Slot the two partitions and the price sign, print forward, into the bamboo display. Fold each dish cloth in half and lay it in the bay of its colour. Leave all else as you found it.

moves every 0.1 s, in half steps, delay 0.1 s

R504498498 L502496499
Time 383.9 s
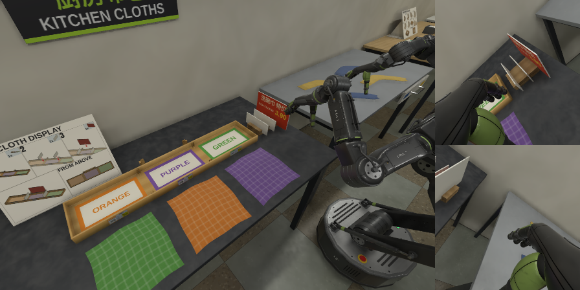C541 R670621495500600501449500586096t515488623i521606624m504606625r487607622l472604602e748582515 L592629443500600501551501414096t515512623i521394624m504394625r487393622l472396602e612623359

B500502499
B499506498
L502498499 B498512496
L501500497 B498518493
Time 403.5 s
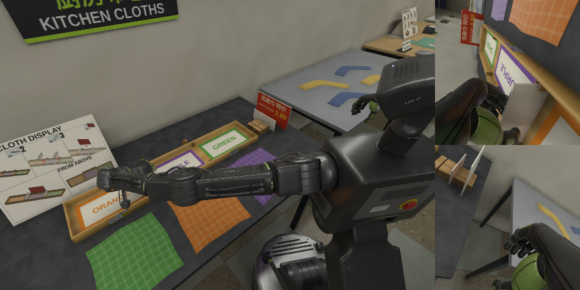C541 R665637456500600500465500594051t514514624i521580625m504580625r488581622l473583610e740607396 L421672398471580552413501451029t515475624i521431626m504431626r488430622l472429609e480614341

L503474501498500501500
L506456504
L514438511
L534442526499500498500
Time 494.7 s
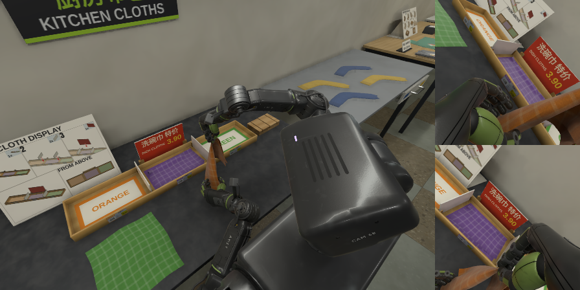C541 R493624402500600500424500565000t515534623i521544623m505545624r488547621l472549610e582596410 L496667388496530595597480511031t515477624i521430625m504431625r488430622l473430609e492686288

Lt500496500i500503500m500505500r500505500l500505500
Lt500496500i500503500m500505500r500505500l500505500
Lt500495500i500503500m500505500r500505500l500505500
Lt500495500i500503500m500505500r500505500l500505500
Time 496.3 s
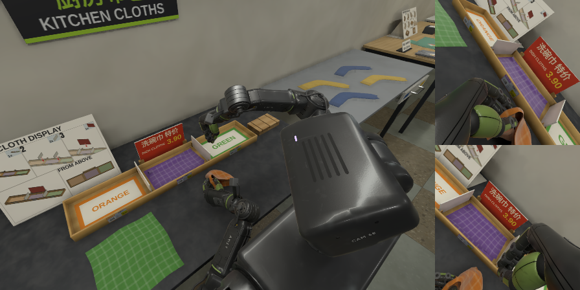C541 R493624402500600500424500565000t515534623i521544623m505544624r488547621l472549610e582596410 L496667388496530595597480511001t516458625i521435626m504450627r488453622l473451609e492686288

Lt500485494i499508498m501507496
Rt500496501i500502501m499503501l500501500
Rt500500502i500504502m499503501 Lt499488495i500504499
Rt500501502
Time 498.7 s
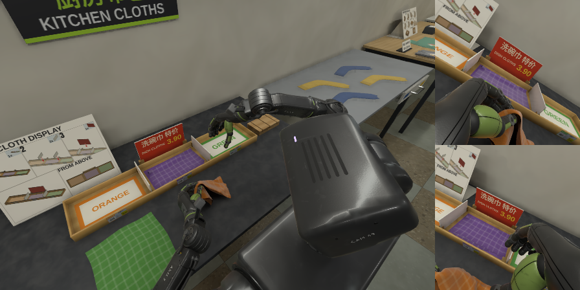C541 R502626404474595482434496575065t515507625i521587625m504587626r487587622l473589609e603605411 L482659373543534583588503453000t518454624i521439625m504450627r488451622l473448609e448669258

R520502504489506514500 L474484472500532513500
R519504502488506512500 L475484474499532512500
R521504501488508512500 L475482474499532512500
R521504501489508514500 L475480474500532513500
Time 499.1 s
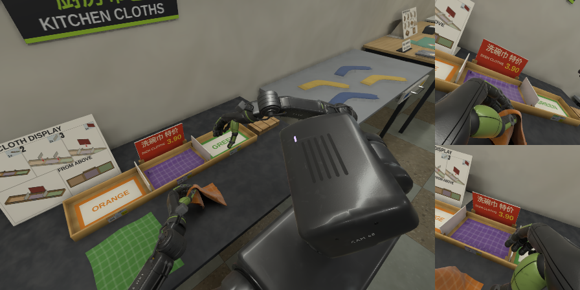C541 R506627405463590476439497579065t515507625i521587625m504587626r487587622l473589609e611609409 L477656367558539571574511434000t518454624i521439625m504450627r488451622l473448609e436651248

R521506501488508517500 L475472479494528516500
R517510499486510517500 L475464489486520517500
R512514497486510517500 L483458501480506518500e478436519
R508516494488508517500 L492458512475494518500e482462537
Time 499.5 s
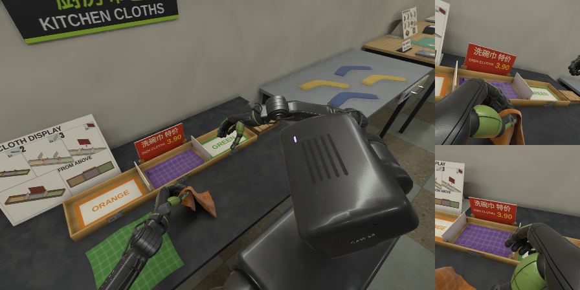C541 R509628405451582470445497583065t515507625i521587625m504587626r487587622l473589609e620612406 L472651362566549557558514420000t518454624i521439625m504450626r488451622l473448609e429630244

R506516493487508515500 L501460517475490518500
R503516492488508512500 L502458519475486518500
R501516493490506511500 L501460522474484516500
R501516493491506513500 L499460522474484516500
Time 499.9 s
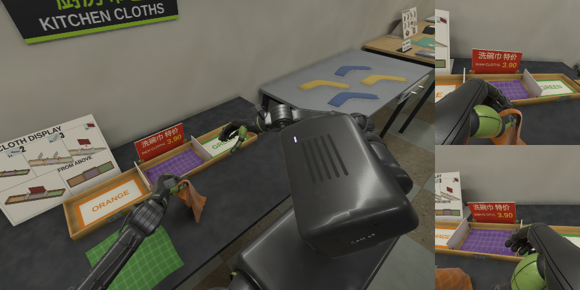C541 R510632404441573466450499587065t515507625i521587625m504587626r487587622l473589609e626615403 L470643365554567550562508422000t518454624i521439625m504450626r488451622l473448609e425623254

R501516493491508513500 L499460522474484516500
R502516490490508511500 L500462520475484518500
R502516490490506511500 L501462522475484518500
R502516490491506513500 L501462522474486516500
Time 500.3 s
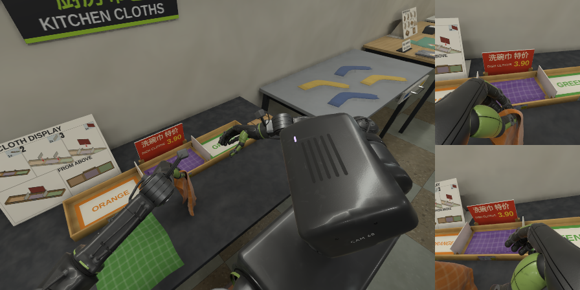C541 R509635402433565465455501589065t515507625i521587625m504587626r487587622l473589609e629617401 L469636370539582542571502429000t518454624i521439625m504450626r488451622l473448609e424616272

R500516491489508514500 L501462522474486516500
R501516493491508513500 L501462522475484518500
R500516491490506511500 L501462522475484518500e530430570
R501516488490506511500 L499462522475484518500e535432565
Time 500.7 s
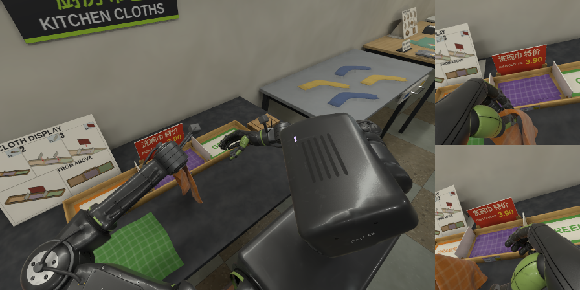C541 R509639401425555464459504591065t515507625i521587625m504587626r487587622l473589609e632620399 L469629375524593529578499438000t518454624i521439625m504451626r488451622l473448609e428605289

R500514491491506513500 L499462521475484518500e540442563
R500514491491506513500 L500464520474486516500e546444560
R500516491490506511500 L500468520476486515500e548442551
R500512491492506510500 L499470518480488514500e547440540
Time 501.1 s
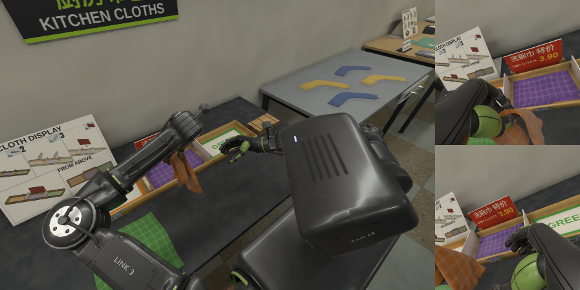C541 R509642400418545463462507592065t515507625i521587625m504587626r487587622l473589609e634622397 L468621379509599512585498448000t518454624i521439625m504451626r488451622l473448609e436591303

R500510491493506508500 L500476513485490511500e539452528
R498504492495504504500 L499482507491494509500e528468518
R497502495 L498490501495496504500e515484508
hold
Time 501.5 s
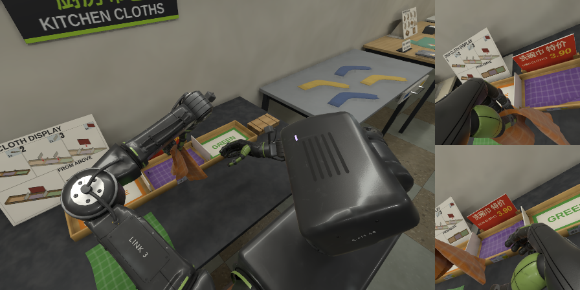C541 R509645398415538464466510593065t515507625i521587625m504587626r487587622l473589609e634625396 L468616382500600501589500455000t518454624i521439625m504451626r488451622l473448609e445581309

hold
hold
hold
hold
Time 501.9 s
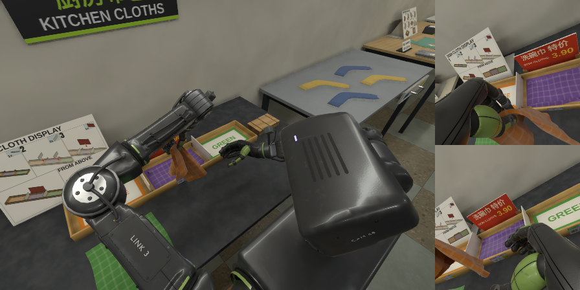C541 R509645398415538464466510593065t515507625i521587625m504587626r487587622l473589609e634625396 L467616382500600500590500456000t518454624i521439625m504451626r488451622l473448609e445580310

hold
hold
hold
hold
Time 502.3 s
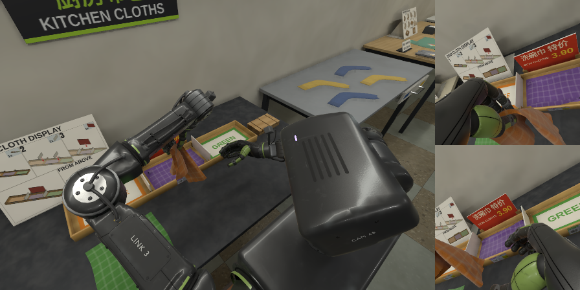C541 R509645398415538464466510593065t515507625i521587625m504587626r487587622l473589609e634625396 L467616382500600500590500455000t518454624i521439625m504451626r488451622l473448609e445580310

hold
hold
hold
hold
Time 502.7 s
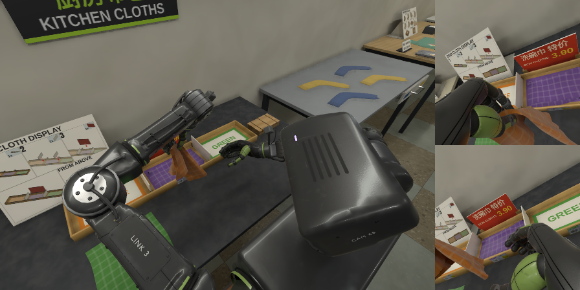C541 R509645398415538464466510593065t515507625i521587625m504587626r487587622l473589609e634625396 L467616382500600500590500455000t518454624i521439625m504451626r488451622l473448609e445580310

hold
hold
hold
hold
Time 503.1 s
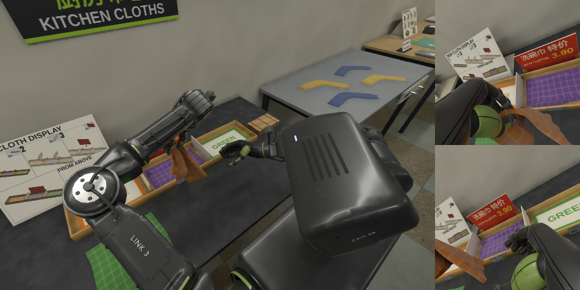C541 R509645398415538464466510593065t515507625i521587625m504587626r487587622l473589609e634625396 L467616382500600500590500455000t518454624i521439625m504451626r488451622l473448609e445580310

hold
hold
hold
hold
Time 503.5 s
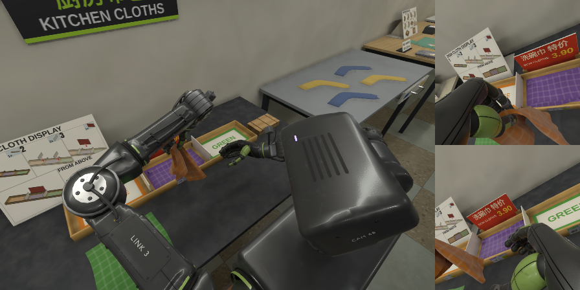C541 R509645398415538464466510593065t515507625i521587625m504587626r487587622l473589609e634625396 L467616382500600500590500455000t518454624i521439625m504451626r488451622l473448609e445580310

hold
hold
hold
hold
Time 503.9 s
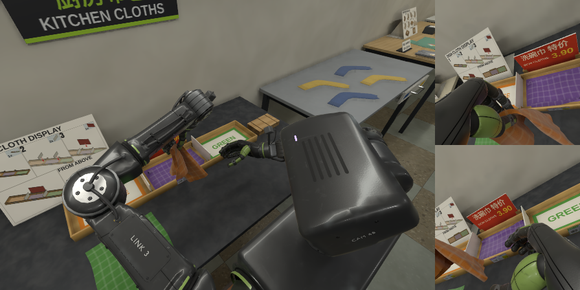C541 R509645398415538464466510593065t515507625i521587625m504587626r487587622l473589609e634625396 L467616382500600500590500455000t518454624i521439625m504451626r488451622l473448609e445580310

hold
hold
hold
hold
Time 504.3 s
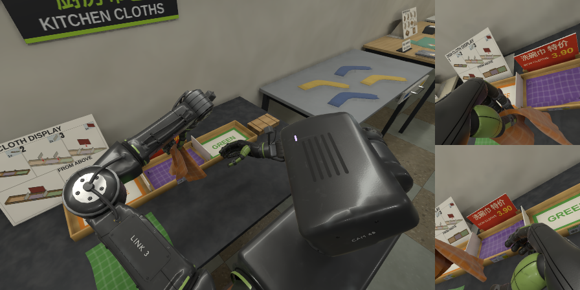C541 R509645398415538464466510593065t515507625i521587625m504587626r487587622l473589609e634625396 L467616382500600500590500455000t518454624i521439625m504451626r488451622l473448609e445580310

hold
hold
hold
hold
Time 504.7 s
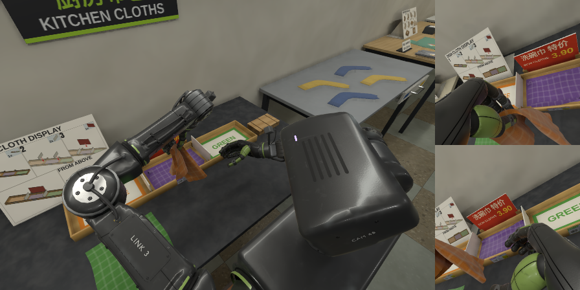C541 R509645398415538464466510593065t515507625i521587625m504587626r487587622l473589609e634625396 L467616382500600500590500455000t518454624i521439625m504451626r488451622l473448609e445580310

hold
hold
hold
hold
hold
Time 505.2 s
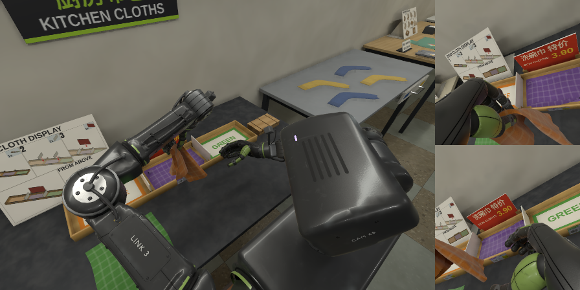C541 R509645398415538464466510593065t515507625i521587625m504587626r487587622l473589609e634625396 L467616382500600500590500455000t518454624i521439625m504451626r488451622l473448609e445580310

hold
hold
hold
hold
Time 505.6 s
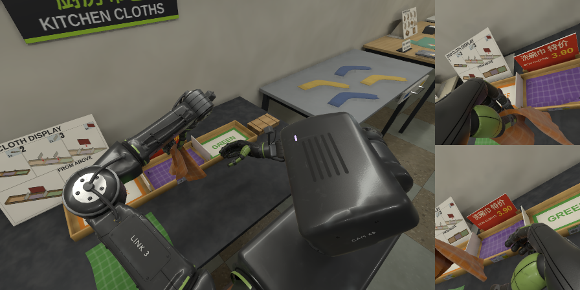C541 R509645398415538464466510593065t515507625i521587625m504587626r487587622l473589609e634625396 L467616382500600500590500455000t518454624i521439625m504451626r488451622l473448609e445580310

hold
hold
hold
hold
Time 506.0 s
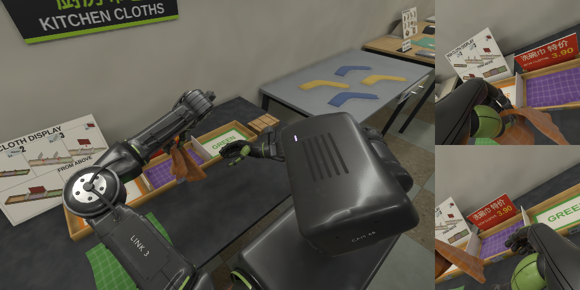C541 R509645398415538464466510593065t515507625i521587625m504587626r487587622l473589609e634625396 L467616382500600500590500455000t518454624i521439625m504451626r488451622l473448609e445580310

hold
hold
hold
hold
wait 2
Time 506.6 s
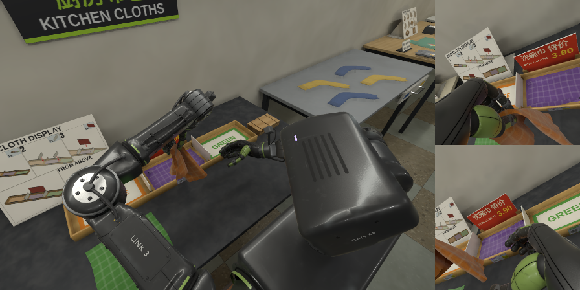C541 R509645398415538464466510593065t515507625i521587625m504587626r487587622l473589609e634625396 L467616382500600500590500455000t518454624i521439625m504451626r488451622l473448609e445580310

hold
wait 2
R485500492500502500500t500504500i500495500m500495500r500495500l500497500
R467502482499504498500
R447506472499506494500i500495500m500495500r500495500l500497500
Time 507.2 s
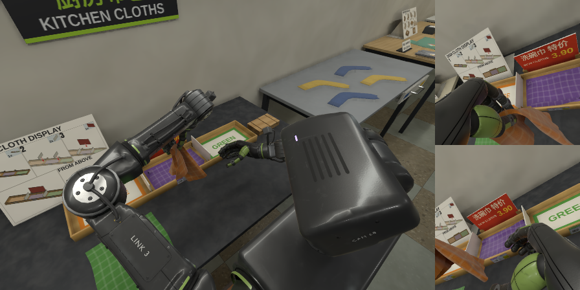C541 R507645397414538465467511594061t515509625i521584625m504584626r487585622l473586610e633626397 L468616382500600500590500455000t518454624i521439625m504451626r488451622l473448609e445580310

R434508467498508492500t500503500i500496500m500496500r500496500l500496500e410542535
R430510464499508494500t500503500
R435510469500506496500t500503500
R445516472498504496500i500498500m500498499
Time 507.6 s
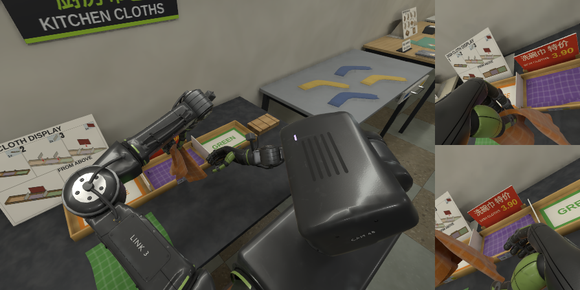C541 R493648391414541469472513595052t515512625i521579625m504580626r487580622l473582610e615635404 L467616382500600500590500456000t518454624i521439625m504451626r488451622l473448609e445580310

R455516479t500507499i500496500m500498499
R461516483t500501500i501500500m501500500
R470514488i500502500m500501500 L501498497
R483508492i500502500
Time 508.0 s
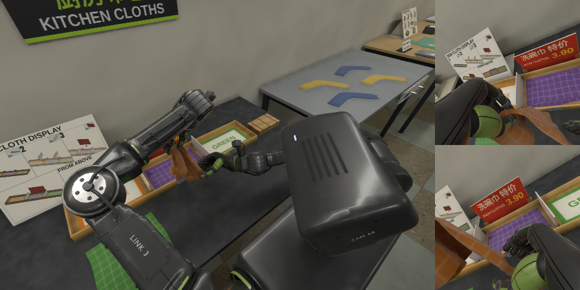C541 R483651387414542470473514595047t515516624i521578625m504578625r487580622l473582610e601642405 L467616382500600500590500455000t518454624i521439625m504451626r488451622l473448609e445580310

R496500495t500499500
hold
R501496497
hold
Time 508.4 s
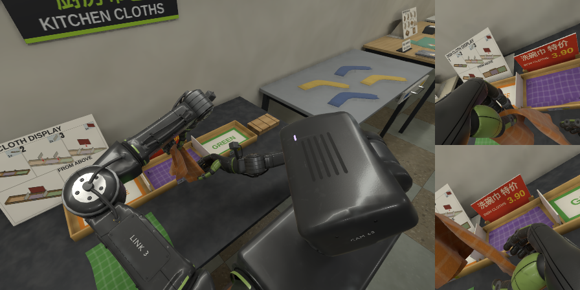C541 R482652387414542470473514595049t515515625i521579625m504579625r487580622l473582610e599643404 L467616382500600500590500455000t518454624i521439625m504451626r488451622l473448609e445580310

hold
hold
hold
hold
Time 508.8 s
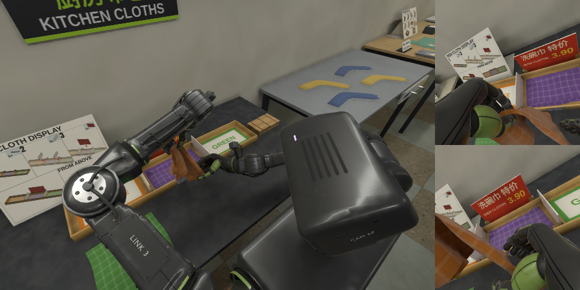C541 R482652387414542470473514595049t515515625i521579625m504579625r487580622l473582610e599643404 L467616382500600500590500455000t518454624i521439625m504451626r488451622l473448609e445580310

R499498498
Rt500504500i500497500m500497500r500496500l500498500
Rt500505500i500495500m500496500r500495500l500497500
Rt500505500i500495500m500496500r500495500
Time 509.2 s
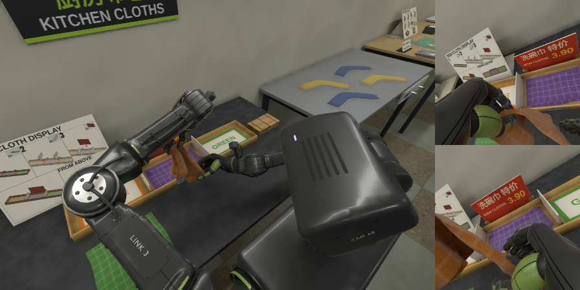C541 R482652387414542470473514595046t515516625i521577625m504578625r487578622l473581610e599643405 L467616382500600500590500455000t518454624i521439625m504451626r488451622l473448609e445580310

Rt500505500i500495500m500496500r500495500l500497500
Rt500505500i500495500m500496500r500495500l500497500
Rt500505500i500495500m500496500r500495500l500497500
Rt500505499i500495500m500496500r500495500l500497500
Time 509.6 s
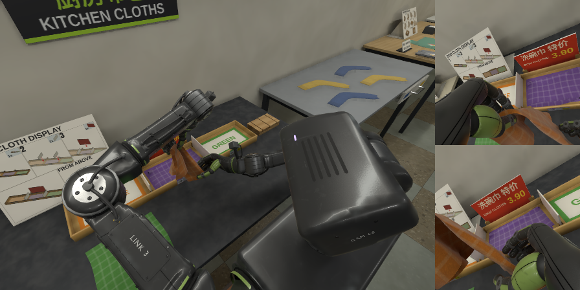C541 R482652387414542470473514595034t515522625i521571625m504572625r487571622l473577610e599643405 L467616382500600500590500455000t518454624i521439625m504451626r488451622l473448609e445580310

Rt500505499i500495500m500496500r500495500l500497500
Rt500504500i500495500m500496500r500495500l500497500
Ri500495500m500496500r500495500l500496500
Rt500503500i500495500m500496500r500495500l500496500
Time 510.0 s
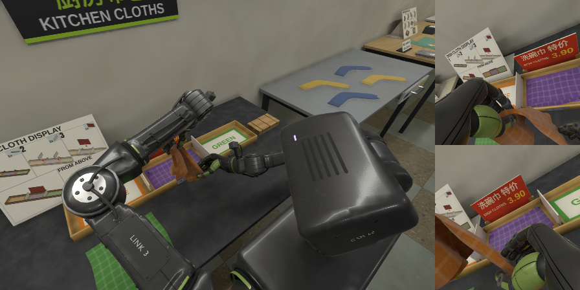C541 R482652387414542470473514595023t515528624i521565625m504567625r487565622l473573610e599643405 L467616382500600500590500455000t518454624i521439625m504451626r488451622l473448609e445580310

Rt500504500i500495500m500496500r500495500l500496500
Rt500504500i500495500m500496500r500495500l500495500
Rt500504500i500495500m500496500r500495500l500495500
Rt500504500i500495500m500496500r500495500l500494500
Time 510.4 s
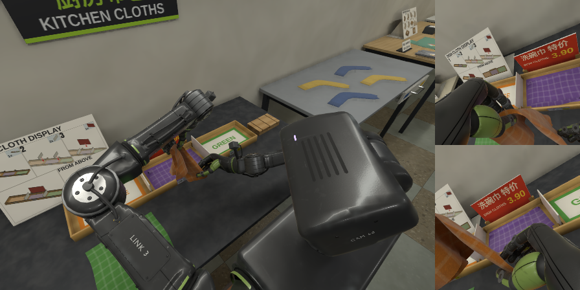C541 R482652387414542470473514595013t515532624i521558625m504562625r487559622l472567610e599643405 L467616382500600500590500455000t518454624i521439625m504451626r488451622l473448609e445580310

Rt500504500i500495500m500496500r500495500l500494500
Rt500504500i500494500m500496500r500494500l500494500
Rt500504500i500494499m500496500r500494500l500494500
Rt500504500i500493498m500495500r500494500l500494500
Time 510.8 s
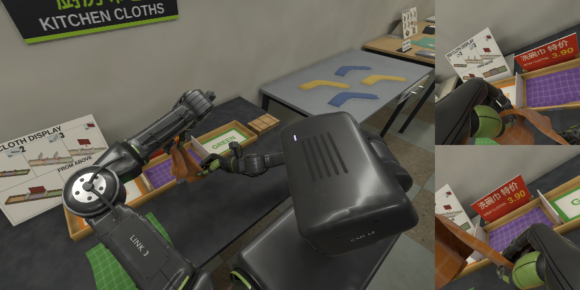C541 R482652387414542470473514595003t515537624i521552626m504557625r487552622l472560610e599643404 L467616382500600500590500455000t518454624i521439625m504451626r488451622l473448609e445580310

Rt500505500m500495500l500494500
Rt500506500m500495500l500494499
Rt500505500m500495500l500494499
Rt500503499m500494500
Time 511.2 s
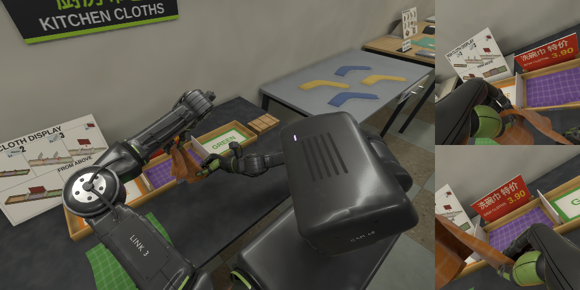C541 R482652387414542470473514595000t515537626i521551626m504553626r487547622l472552609e599643404 L467616382500600500590500455000t518454624i521439625m504451626r488451622l473448609e445580310

Rt500508498i499497499m500498499
Rt501514496i499494498m501497498
Rt501519494i499492497m501497497
Rt502519493i499490496m501495497
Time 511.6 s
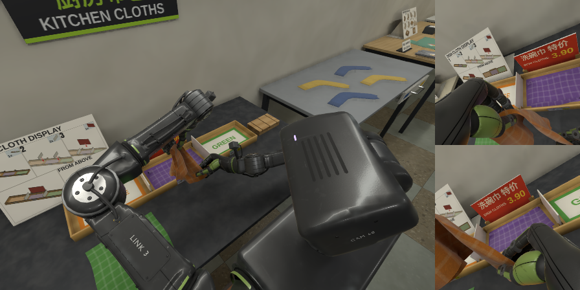C541 R482652387414542470473514595000t515538626i521552626m504552626r487547622l472549609e599643404 L467616382500600500590500455000t518454624i521439625m504451626r488451622l473448609e445580310

hold
Rm500495498
hold
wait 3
R502494499503498497500 L501500497500504500500
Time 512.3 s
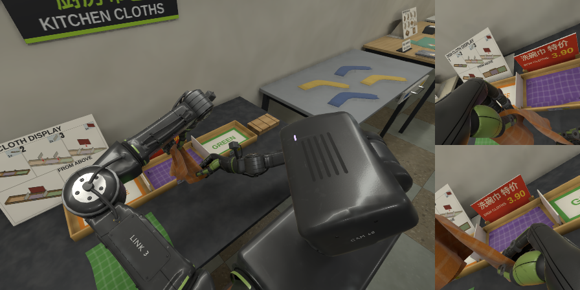C541 R482652387414542470473514595000t515538626i521551626m504551626r487547622l472549609e599643404 L467616382500600500590500455000t518454624i521439625m504451626r488451622l473448609e445580310

R503492501507494492500 L498504496500506500500e498494492
R504490505512492488500 L496510495500510500500e495490485
R506486508514488483500 L497514493500512500500e490496483
R507484510517486479500 L497516493500514500500e486506484
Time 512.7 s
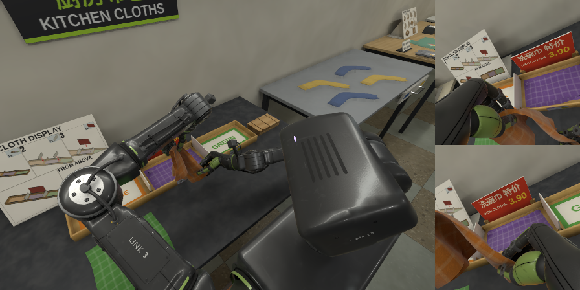C541 R483651388419550469470510595000t515538626i521551626m504551626r487547622l472549609e599640406 L467618382500600500587500450000t518454624i521439625m504451626r488451622l473448609e445579308

R508484512519484478500 L495518494502516499500
R508484512519484478500 L492520493502516499500
R505484511518484476500 L494518492500516500500
R505484511519486476500 L495518494500518500500
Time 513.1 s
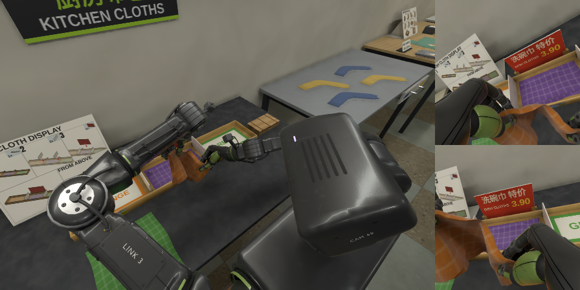C541 R485649391432566468460504592000t515538625i521551626m504551626r487547622l472549609e598630409 L466622381500600500581500441000t518454624i521439625m504451626r488451622l473448609e441581304

R506484508520486477500e485452509 L495518494500518500500
R506484508519484478500e488456508 L494518492500516500500
R507484510518484476500 L497520493500516500500
R507484510518484476500 L497520493502516499500
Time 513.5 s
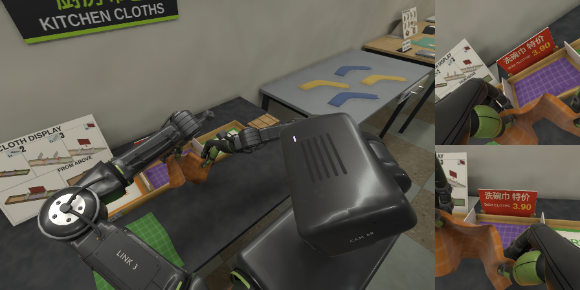C541 R486646394449581471450499587000t515538625i521551626m504551626r487547622l472549609e596621411 L464627380500600500572500431000t518454624i521439625m504451626r488451622l473448609e438584301

R507484510520484477500 L495518494500516500500e483526486
R506484508520484477500 L493518494500516500500
R506486508518486476500 L495518494500516500500
R507486510518486476500 L495518494500516500500
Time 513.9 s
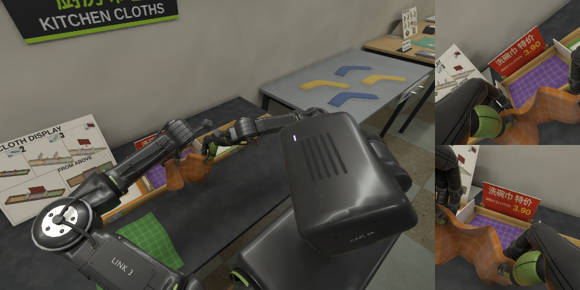C541 R488644396467592479440497580000t515538625i521551626m504551626r487547622l472549609e592614412 L463631379500600500563500423000t518454624i521439625m504451626r488451622l473448609e434589298

R506486508519484478500 L497518493502516499500
R506486508519484478500 L495520494502516499500
R506486508519486478500 L495518494500516500500
R506486508519486478500 L495518494500516500500
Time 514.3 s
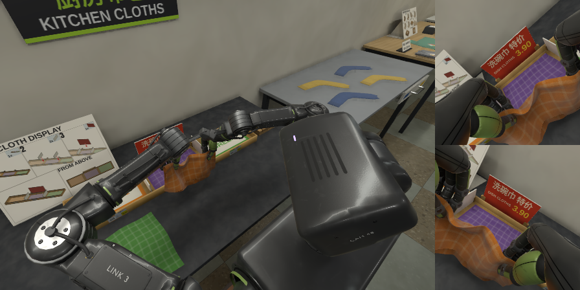C541 R490642399485598489431498572000t515538625i521552626m504551626r487547622l472549609e588607412 L462636378500600500553500415000t518454624i521439625m504451626r488451622l473448609e431593295

R506488508517486479500 L497516495500514500500
R504490505513490485500 L497512495500510500500
R503494503507494492500 L498506496500508500500
R503496501505498496500 L501502497
